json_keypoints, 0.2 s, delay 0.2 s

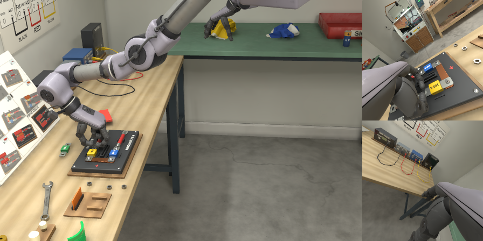R 408 -474 183, 0 0 -100, 100 0 0, 96, tips 15 -12 123, 26 105 124, 5 106 125, -16 106 122, -40 102 103. L 448 320 33, 0 0 -100, 85 53 0, 2, tips 15 -34 108, 22 -57 109, 5 -45 63, -12 -43 57, -28 -40 52. Base. Camera -372 1160 704, 46 -76 -46, -86 -50 -3
{"right": {"points": [407.8, -473.9, 303.1, 349.8, -474.0, 183.1, 465.8, -474.0, 183.1], "thumb": [15.0, -12.1, 123.1], "index": [25.9, 105.4, 124.4], "middle": [5.0, 106.3, 125.3], "ring": [-16.1, 106.2, 121.7], "little": [-39.7, 102.0, 103.2]}, "left": {"points": [448.3, 319.5, 153.2, 457.6, 325.3, 33.3, 439.4, 313.8, 33.2], "thumb": [15.0, -34.5, 107.9], "index": [21.8, -56.8, 109.1], "middle": [5.0, -45.2, 63.5], "ring": [-11.7, -42.7, 56.8], "little": [-27.7, -39.8, 51.9]}, "base": [0.0, 0.0, 0.000]}

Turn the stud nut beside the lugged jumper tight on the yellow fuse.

{"right": {"points": [407.7, -474.1, 303.2, 349.6, -474.1, 183.2, 465.6, -474.1, 183.2]}, "left": {"points": [448.3, 317.4, 156.3, 456.4, 323.0, 36.3, 439.4, 312.5, 36.4], "thumb": [15.9, -38.5, 105.9], "index": [21.8, -52.8, 107.2], "middle": [5.0, -45.2, 62.5], "ring": [-11.7, -42.7, 55.8], "little": [-27.7, -39.8, 50.9]}, "base": [0.1, 0.0, 0.000]}
